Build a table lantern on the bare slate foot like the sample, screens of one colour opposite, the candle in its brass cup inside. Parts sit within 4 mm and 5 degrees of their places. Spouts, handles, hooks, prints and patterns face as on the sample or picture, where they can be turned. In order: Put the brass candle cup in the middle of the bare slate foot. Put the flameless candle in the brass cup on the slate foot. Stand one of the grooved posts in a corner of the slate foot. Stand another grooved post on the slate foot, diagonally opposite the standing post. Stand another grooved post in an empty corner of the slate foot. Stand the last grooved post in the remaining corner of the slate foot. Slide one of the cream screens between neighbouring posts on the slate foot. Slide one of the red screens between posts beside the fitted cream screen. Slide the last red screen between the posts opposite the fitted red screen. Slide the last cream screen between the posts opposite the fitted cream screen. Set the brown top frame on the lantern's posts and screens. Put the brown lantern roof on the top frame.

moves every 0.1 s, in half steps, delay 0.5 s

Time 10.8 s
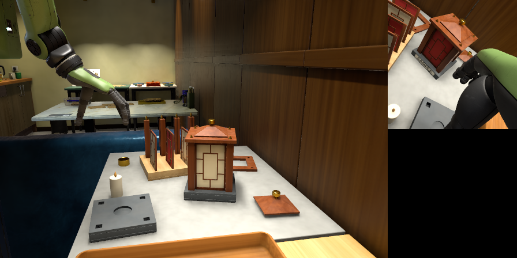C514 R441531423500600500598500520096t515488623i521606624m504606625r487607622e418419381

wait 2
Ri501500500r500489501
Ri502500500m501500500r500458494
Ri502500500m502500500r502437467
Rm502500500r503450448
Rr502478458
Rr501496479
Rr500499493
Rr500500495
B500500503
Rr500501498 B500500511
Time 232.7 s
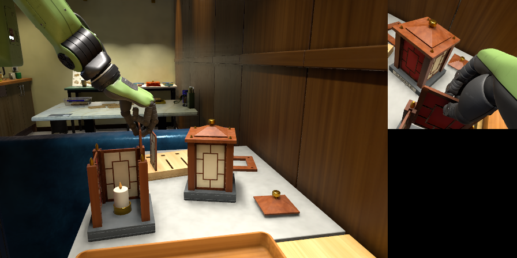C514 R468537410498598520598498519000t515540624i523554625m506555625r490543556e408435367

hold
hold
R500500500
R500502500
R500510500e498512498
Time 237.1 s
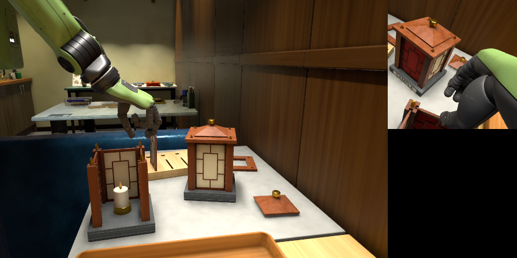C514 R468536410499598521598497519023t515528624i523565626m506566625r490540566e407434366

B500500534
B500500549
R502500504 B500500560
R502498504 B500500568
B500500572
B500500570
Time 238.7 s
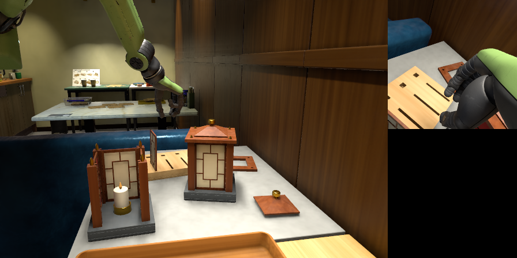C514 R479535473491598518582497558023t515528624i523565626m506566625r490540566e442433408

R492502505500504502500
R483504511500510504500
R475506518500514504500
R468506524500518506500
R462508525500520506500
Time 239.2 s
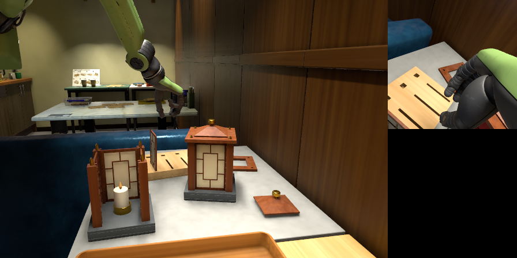C514 R479536472491598518582497557023t515528624i523565626m506566625r490540566e441434407

R460508525500522506500
R464506524500520504500
R473504520502514504500
R481504513502510502500
R487502507500506502500
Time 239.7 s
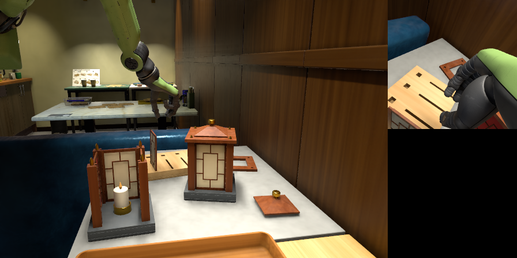C514 R473537476489597520588500547023t515528624i523565626m506566625r490540566e444430415

R494500504500502500500
hold
hold
hold
R500504500
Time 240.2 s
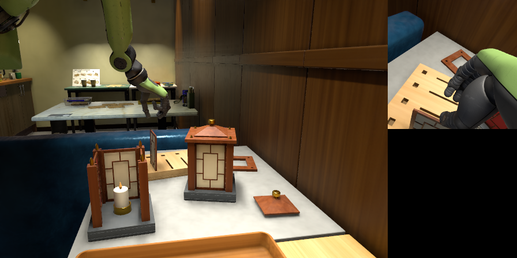C514 R466538481489597522594503534023t515528624i523565626m506566625r490540566e446427427

R500516500e500516500
R500534500e500534498
R500548500e502546504
R500556502e503546514
R500556502e503546514
R500552502e501546508
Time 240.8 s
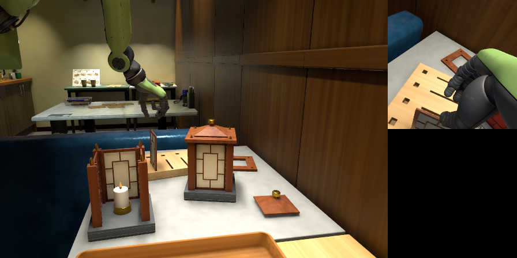C514 R465539481489597521594503534023t515528624i523565626m506566625r490540566e446428428

R500544502e500544498
R500534500e497542486
R500520500e497528486
Re498510494
hold
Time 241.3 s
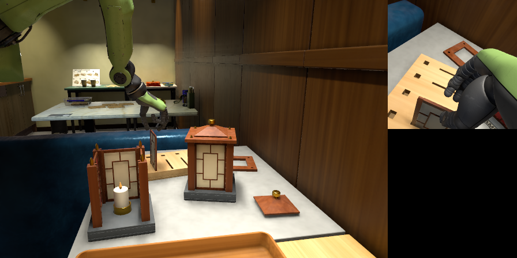C514 R465552481488597520594504534023t515528624i523565626m506566625r490540566e446441430

hold
hold
Rt500501500i500497500m500499500
Rt500505500i500494500m500495500
Ri500494500
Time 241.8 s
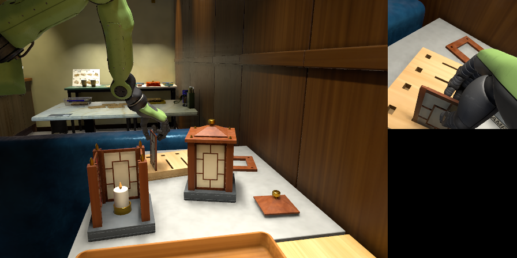C514 R465558481489597522594503534023t515528624i523565626m506566625r490540566e446447428

Rt500504500i500494499m500495500
Rt500504500i500494499m500495500
Rt500504500i500494500m500495500
Rt500504500m500495500
Rt500504500i500495500m500495500
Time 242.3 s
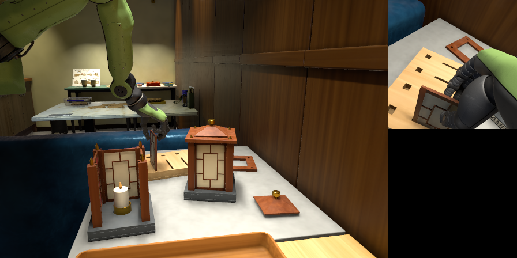C514 R465558481489597522594503534017t515531624i523561626m506563625r490540566e446447428

Rt499500500i500499500m500495500
Rt500502499i500498499m500499499
Rt501509497i499495498m500498498r500500499
Rt502516494i498493497m499496497r500500497
Rt502518494i498491497m499494497
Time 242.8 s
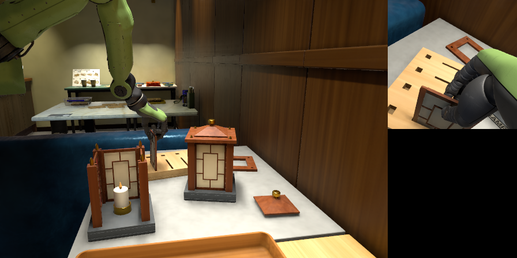C514 R465558481489597522594503534004t515536624i524554626m506556625r490540566e446447428

Ri498491496r500500497
Rr500500497
Rm500493497
Rr500500497
hold
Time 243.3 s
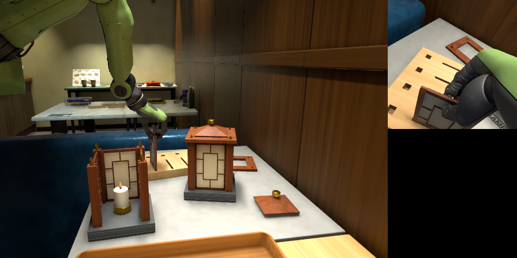C514 R465558481489597522594503534001t515538624i524553626m506553625r490541564e446447428

R500496500m499494497r500501497
R500488500e500488500
R498476500e500474502
R498464500r500501498e500464500
R498456500e498460494
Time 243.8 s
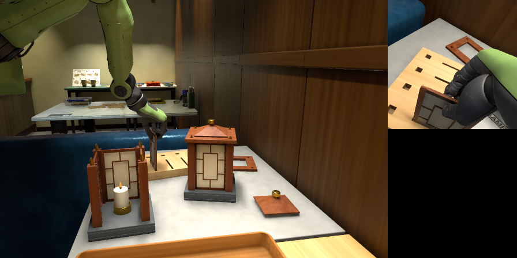C514 R465558481489597522594503534000t516538624i524553625m506553625r490541559e446447428

R500448500e497456488
R500442500e497454486
R500446500e497454490
R500452500e500456498
R500452500e500456498
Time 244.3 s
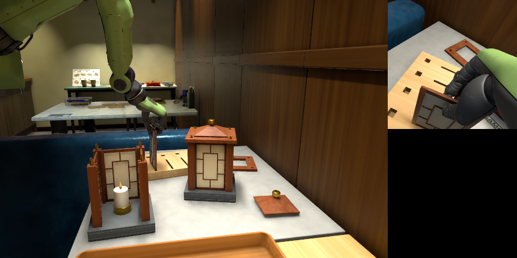C514 R465551481489597522594503534000t515538624i524553625m506553625r490542556e446440427

R500452500e500456498
R500452498e500456498
R500454498e500456500
R500450500e498454498
R500450500e500454498
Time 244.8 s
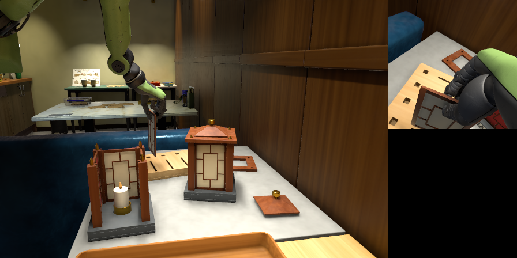C514 R465537481489597523594502535000t515538624i524553625m506553625r490542556e445427426

R500452500e500456498
R500452500e500456498
R500452500e500454500
R500452500e500456500
R498452500e500456500
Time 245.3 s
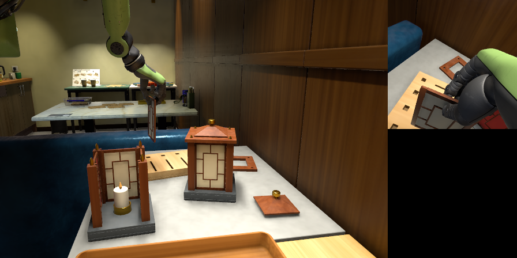C514 R465525481489597523594502535000t515538624i524553625m506553625r490542556e445415426

R498454500e500456500
R500460500e501458508
R500470500i497490496r500501500e503464512
R500482500e502478506
hold
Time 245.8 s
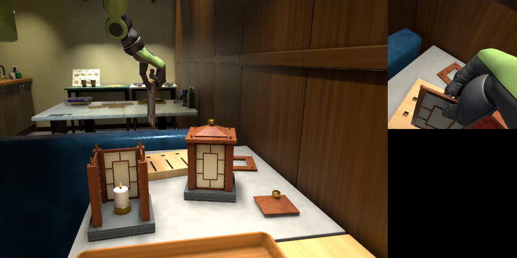C514 R465512481489597523594502535000t515538624i524553625m506553625r490542556e445402426

hold
hold
B500500495
B500500482
B500500465
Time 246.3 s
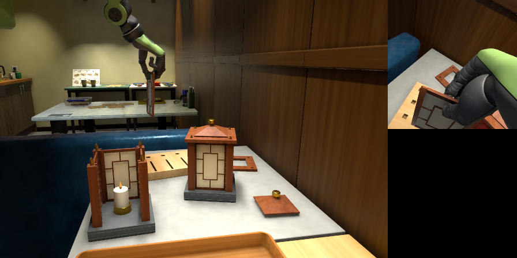C514 R465506481489597522594503534000t515538624i524553625m506553625r490543556e446394427

R498500496 B500500449
B500500438
B500500433
B500500433
B500500439
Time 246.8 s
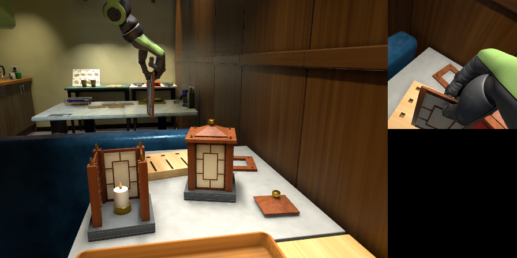C514 R466506475490597522596503529000t515538624i524553625m506553625r490543556e444394422

B500500449
B500500464
B500500481
hold
R502500506
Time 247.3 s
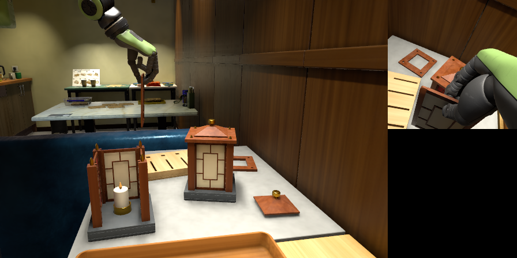C514 R464506442496597524600503506000t515538624i524553625m506553625r490543556e430395395

hold
R500500502
hold
hold
hold
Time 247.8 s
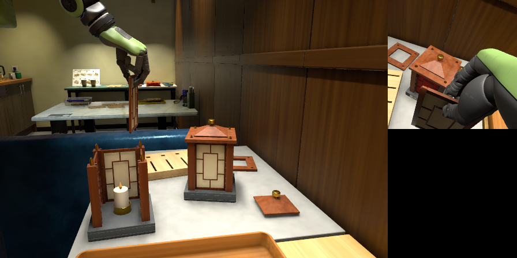C514 R462506432497597524600503499000t515538624i524553625m506553625r490543556e425394389

hold
hold
R500500496500494502500
R503500490500488502500
R503500484500480504500
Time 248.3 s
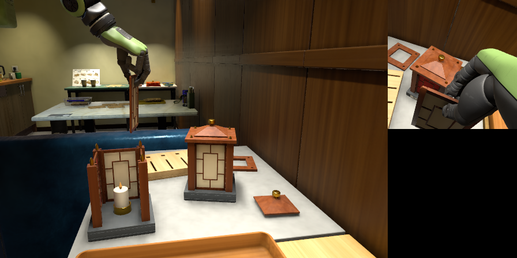C514 R462506433497597524600503499000t515538624i524553625m506553625r490543556e425394389

R505500480500474504500
R505500480500468504500
R503500480500464504500
R503500480500464504500
R502500478502464504500
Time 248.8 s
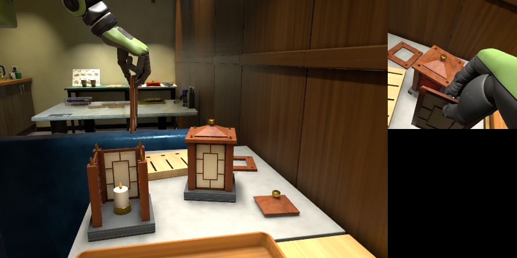C514 R462506431493597523600505508000t515538624i524553625m506553625r490543556e423396385

R502498478502464504500
R502496478502464504500
R500494476502462504500
R498494476502462504500t501516494
R496494474502464502500
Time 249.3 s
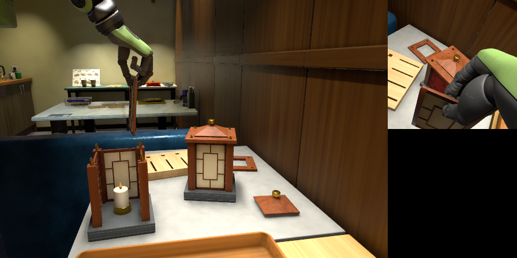C514 R462506425483596520592509539000t515538624i524553625m506553625r490543556e417400375

R496492472502464502500
R494492472502462500500
R494492472502462498500
R494492472502464498500
R494492472502464498500
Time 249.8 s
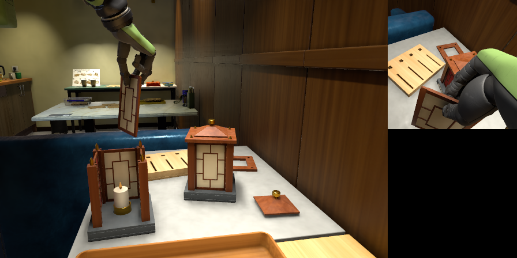C514 R462505418474596514573510567000t515538624i523553625m506553625r490543556e416401373

R494492472502464498500
R494492472502462498500
R494492472502462496500
R494492472502464496500
R494492472504464498500
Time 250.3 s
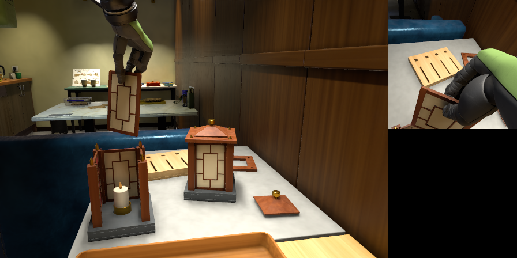C514 R460503410472596506546508588000t515538624i523553625m506553625r490543556e417403374

R494492472504464498500
R496492472504464498500
R496492472504466498500
R496494476506470498500
R495496482504476498500
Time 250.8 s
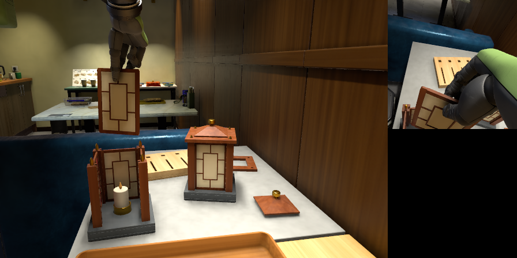C514 R459500402474597500514504599000t515538624i523553625m506553625r490543556e420404376

R499496488502484500500
R499498492502490500500
R500498496500494500500
hold
hold
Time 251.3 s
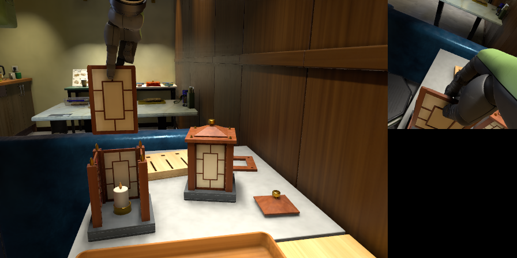C514 R458499395476597498485499599000t515538624i523552625m506553625r490543556e423407380

hold
R498504500
R498518500e498518498
R500534500e498534498
R500544500e500544500
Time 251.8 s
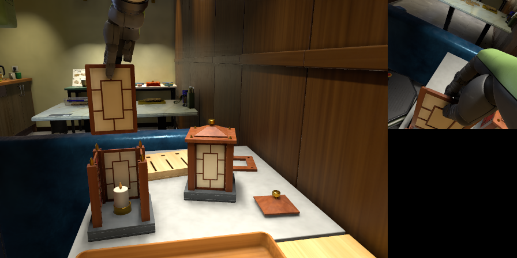C514 R458498393476597497480498598000t515538624i523552625m506553625r490543556e424407381

R502544500e500542500
R502538502e498540500
R500520502e498528500
Re498510500
hold
hold
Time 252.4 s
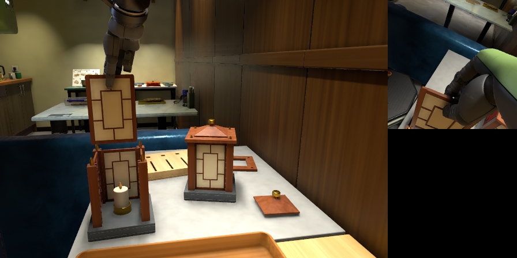C514 R457506393476597497480498598000t515538624i523552625m506553625r490543556e424416381

hold
Rt502516494i497489495m500495497
R502498500502502498500
R502496500502506498500
hold
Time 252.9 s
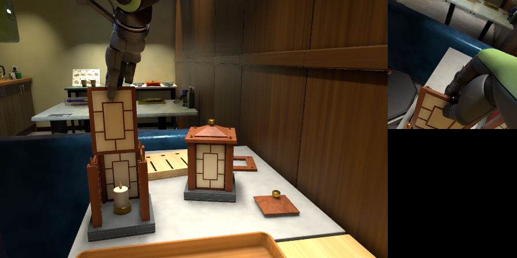C514 R458510393476597497480498598000t515538624i523552625m506553625r490543556e424419381

R500498500
hold
hold
R502500500500502500500i499490496
R500500500498504502500
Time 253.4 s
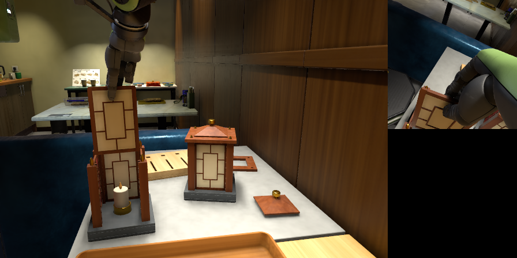C514 R458510393477597498483498598000t514538624i522552625m506554625r490543556e423418379

R500502500498506502500
hold
R500500500500502500500
R500500500
hold
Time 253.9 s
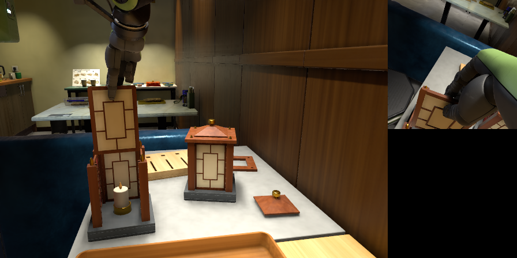C514 R458510393476597498484498599000t515538624i524552625m506554625r490543556e423418379

hold
R500504500500504498500
R500508500500508498500
R500510500500508498500
R500508502500506498500
R500504502t504516494i497489496m500493497
hold
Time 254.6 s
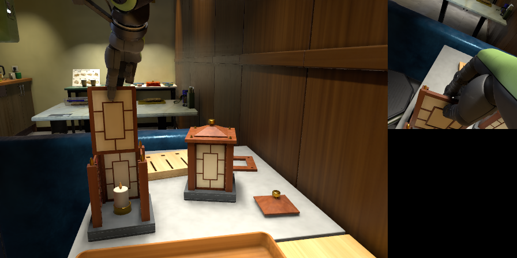C514 R458510393476597498486499599000t515538624i524552625m506554625r490543556e423418379

hold
R498504500
R498514500e502512500
R500524500e500522500
R502522500e500524502
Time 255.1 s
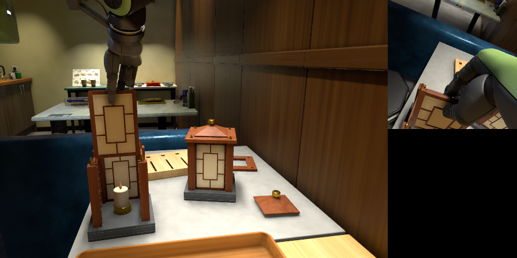C514 R458512393478597499491499600000t515538624i524552625m507554625r490543556e421419377

R502510500
hold
hold
hold
hold
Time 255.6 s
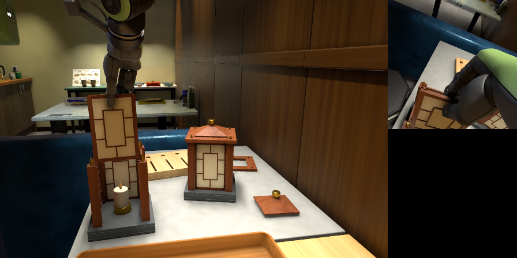C514 R458515393478597499491499600000t515538624i524551626m507554625r490543556e421423377

R500502500
R500510500e500508500
R500522500e500522500
R500536500e502536502
R502548500e502544502
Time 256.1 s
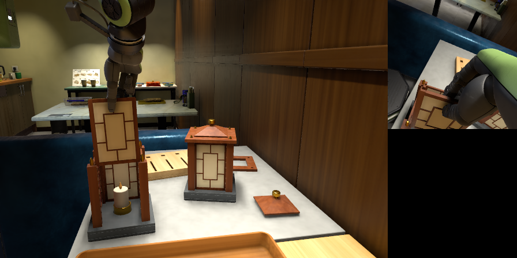C514 R458516393478597499491499600000t515538624i524551626m507554625r490543556e421423377

R502558500e502548502
R502556502e502548502
R502550502e502546502
R502544502e500544500
R502546500e500544500
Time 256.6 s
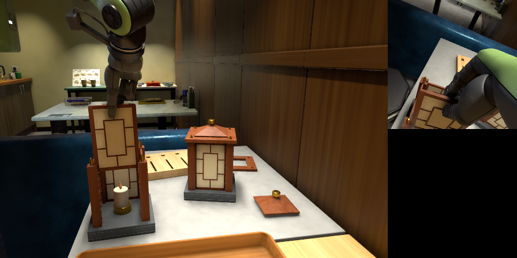C514 R458522393478597499491499600000t515538624i524551626m507554625r490543556e422430377

R502546500t504517494i496489495m499494497e500544500
R502544500e500544500
R502536500e500542500
R502522500e500528500
Ri498490495
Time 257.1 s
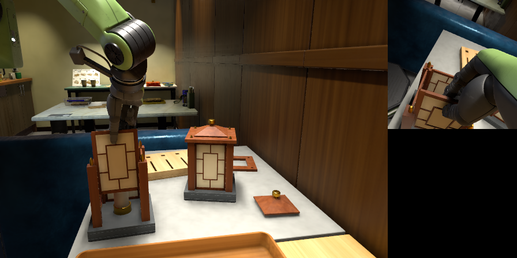C514 R458536393478598498491500600000t515538624i524551626m507554625r490543556e422443377

hold
hold
hold
hold
R500504500
